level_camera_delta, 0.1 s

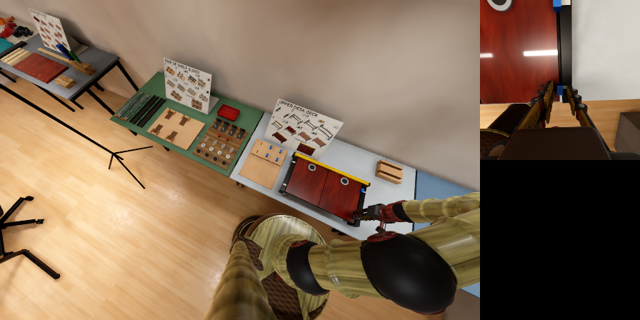R 658 941 70, 0 100 0, 90 0 -44, 30. Base. Camera 1054, 0 92 40, 100 0 0

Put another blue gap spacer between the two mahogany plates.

R485480516500500500504 B500500500
